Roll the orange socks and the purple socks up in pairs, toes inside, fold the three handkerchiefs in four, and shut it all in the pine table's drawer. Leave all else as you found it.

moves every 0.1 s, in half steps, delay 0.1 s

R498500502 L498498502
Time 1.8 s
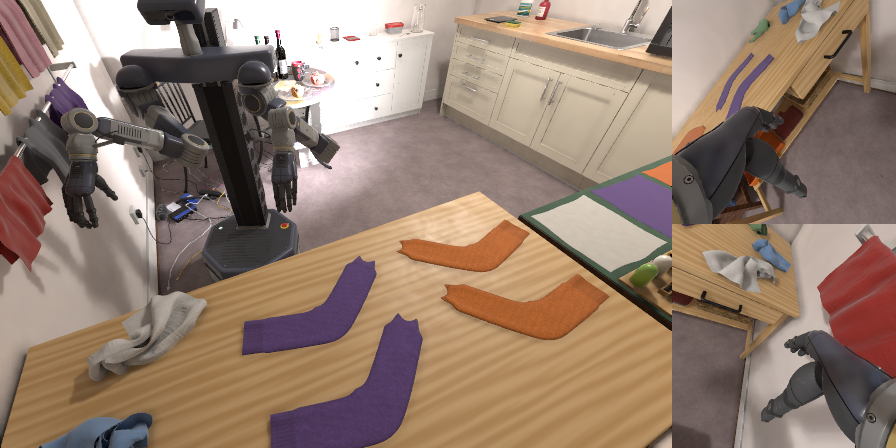C543 R334638421500600500501500400096t515488623i521606624m504606625r487607622l472604602e375631489 L455652450500600500499500600096t515512623i521394624m504394625r487393622l472396602e487651526

E510500
E535500
R498498502 E568500
E598500
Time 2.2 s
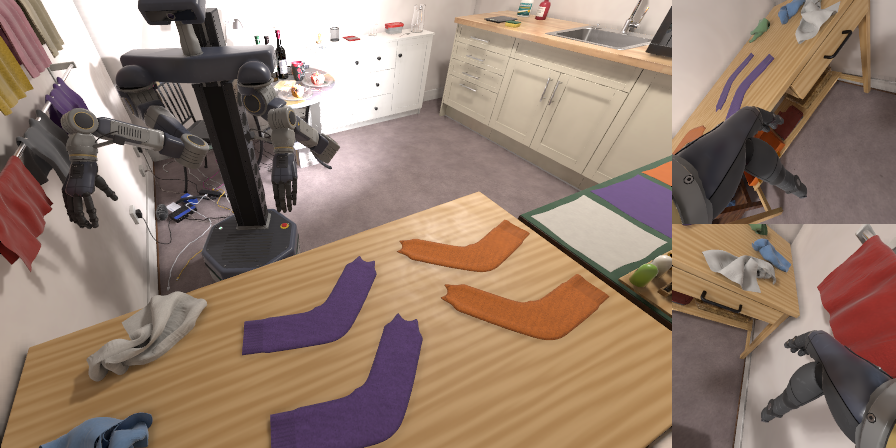C543 R334638421500600500501500400096t515488623i521606624m504606625r487607622l472604602e375631489 L455652450500600500499500600096t515512623i521394624m504394625r487393622l472396602e487651526

E613499
E610499
E588500
E553500
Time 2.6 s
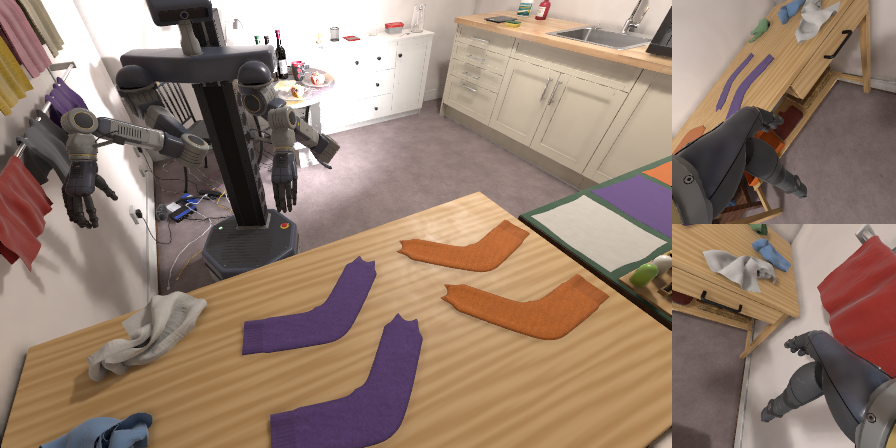C543 R334638421500600500501500400096t515488623i521606624m504606625r487607622l472604602e375631489 L455652450500600500499500600096t515512623i521394624m504394625r487393622l472396602e487651525

hold
hold
hold
hold
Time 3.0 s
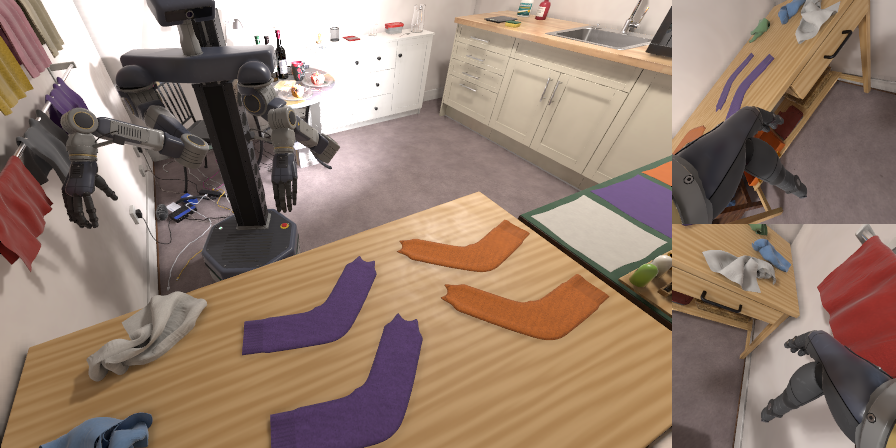C543 R334638421500600500501500400096t515488623i521606624m504606625r487607622l472604602e375631489 L455652450500600500499500600096t515512623i521394624m504394625r487393622l472396602e487651525

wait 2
R499498502
R499490502e500492500 L499490502e500492500
R499476502e500478500 L499476502e500478500
R497462503e500464500 L499462502e501464498
R497452503e500456497 L497450503e502456494
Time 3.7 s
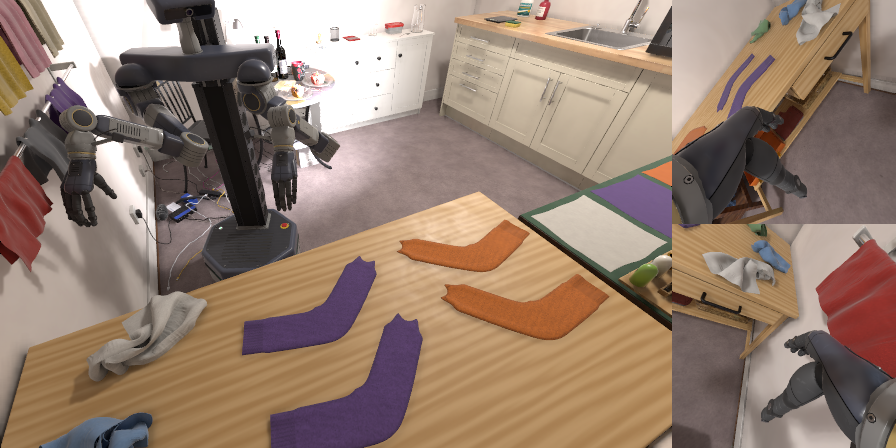C543 R334635421500600500501500400096t515488623i521606624m504606625r487607622l472604602e375628489 L455650450500600500499500600096t515512623i521394624m504394625r487393622l472396602e487649525

R497450503e498454496 L497448503e504454493
R497456500e498458499 L499454502e501458496
R497462500e498462499 L499460502e500460500
R499462502e500462500 L499462502e500462500
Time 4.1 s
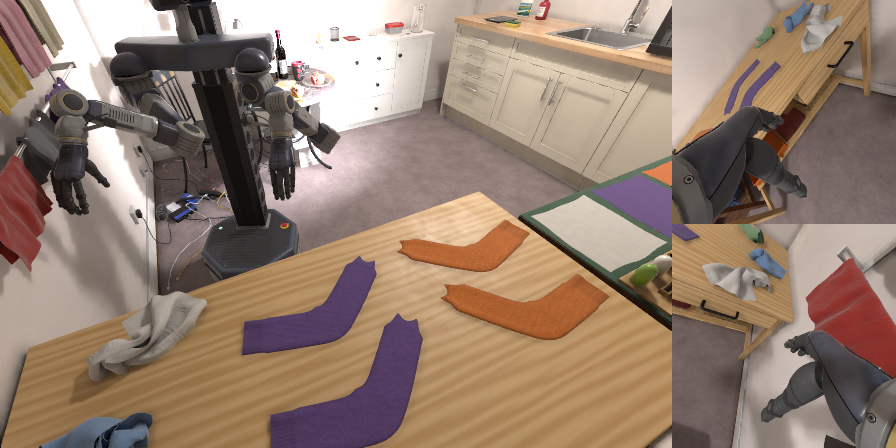C543 R334625421500600500501500400096t515488623i521606624m504606625r487607622l472604602e375618489 L455639450500600500499500600096t515512623i521394624m504394625r487393622l472396602e488639524

R497462503e500462500 L499462502e500462500
R497460503e500462500 L499458502e500460497
R499460502e498462499 L497458503e498460499
R499460502e500462500 L496460502e497462500
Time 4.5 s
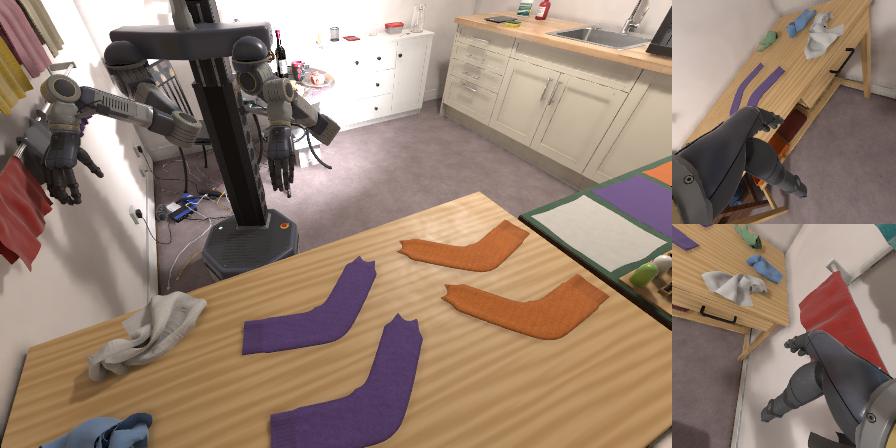C543 R334617421500600500501500400096t515488623i521606624m504606625r487607622l472604602e375610489 L455631450500600500499500600096t515512623i521394624m504394625r487393622l472396602e488630524

R497462503e499460502 L497462500e499462502
R497470503e500466503 L499468502e496466505
R499482502e500478503 L499482502e495480506
L497494503
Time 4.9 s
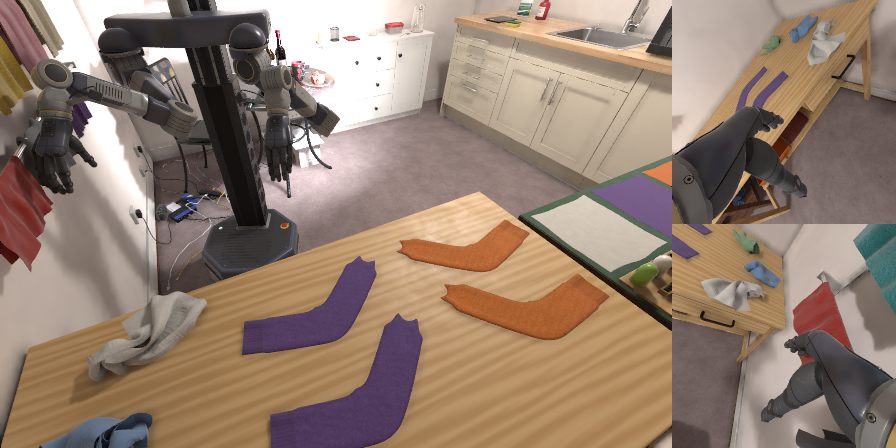C543 R334609421500600500501500400096t515488623i521606624m504606625r487607622l472604602e375602489 L455623450500600500499500600096t515512623i521394624m504394625r487393622l472396602e487622525

hold
hold
hold
hold
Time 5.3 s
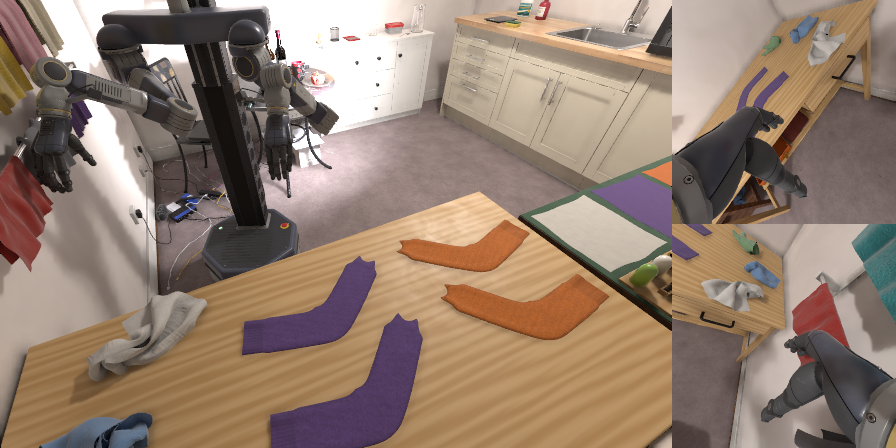C543 R334608421500600500501500400096t515488623i521606624m504606625r487607622l472604602e375601489 L455622450500600500499500600096t515512623i521394624m504394625r487393622l472396602e487622526

B501501501
B504505502
B508511505
B512516508
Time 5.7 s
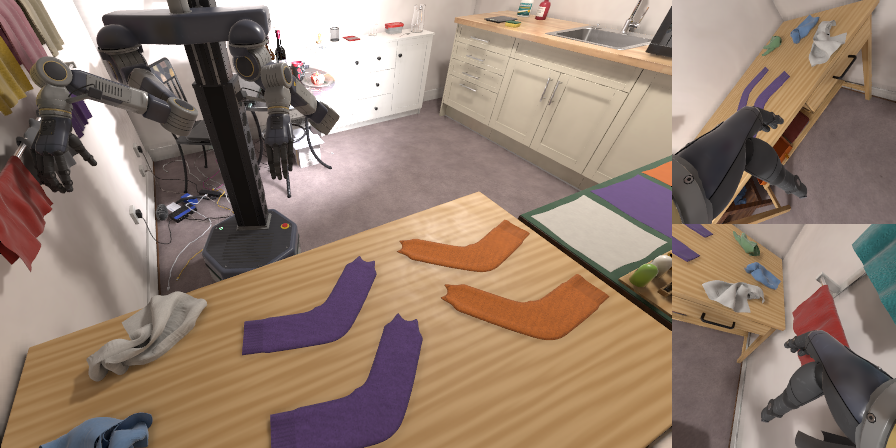C543 R335608420500600500502500400096t515488623i521606624m504606625r487607622l472604602e376601489 L456622449500600500498500600096t515512623i521394624m504394625r487393622l472396602e488621525

B516522510
L503500500 B520527512
B524532515
B527536518
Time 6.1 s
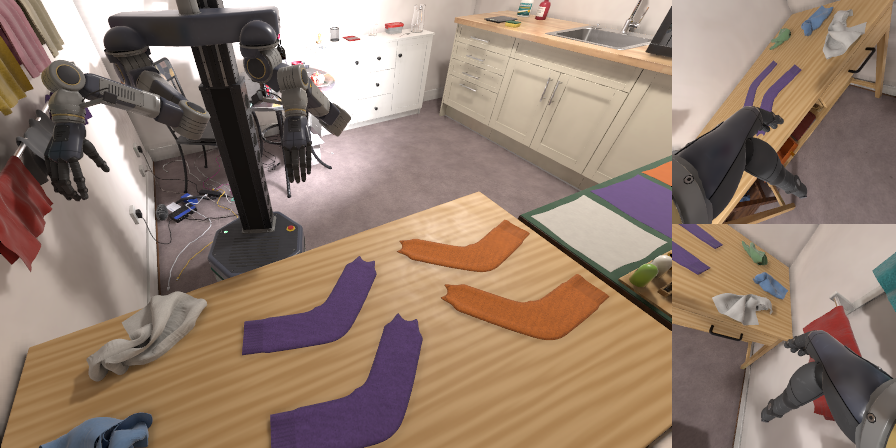C543 R351608411500600500505500400096t515488623i521606624m504606625r487607622l472604602e388601482 L471622444500600500495500600096t515512623i521394624m504394625r487393622l472396602e498621522

B529540519
B532544521
B535548523
B537551524
